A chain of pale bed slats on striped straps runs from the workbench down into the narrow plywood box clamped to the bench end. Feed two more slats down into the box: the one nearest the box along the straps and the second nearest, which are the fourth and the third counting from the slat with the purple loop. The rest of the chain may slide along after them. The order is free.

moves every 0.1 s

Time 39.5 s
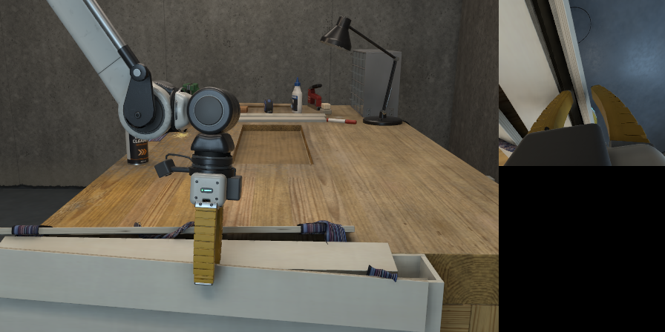C514 R484591440495599486493486401035e415455461

R500506499
R500504500
R500502500
hold
hold
R500500500500500500465
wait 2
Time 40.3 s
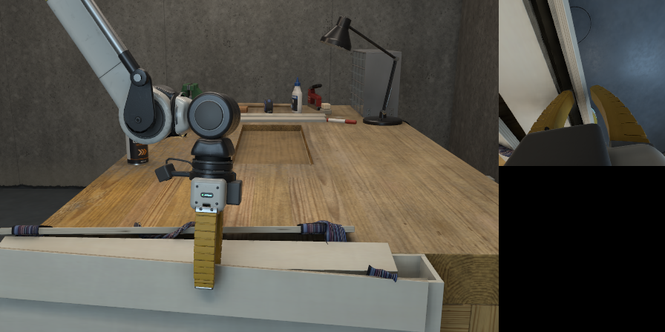C514 R484592440495599486493486401035e416456461

hold
hold
hold
R500502499500500500500
hold
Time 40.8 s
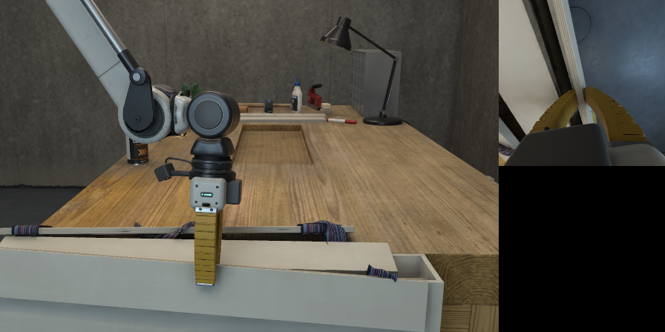C514 R484592440495599486494486401010e416456461

hold
hold
R501497502
R502492503500500499500
R503486504500499498500
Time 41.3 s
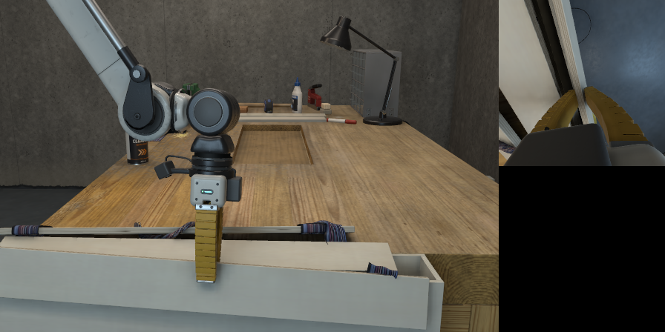C514 R485590440496599486494486401009e415455461

R503481505500499498500
R503479506501499498500
R504479506501499498500
R504479506502500498500
R504478508502500498500
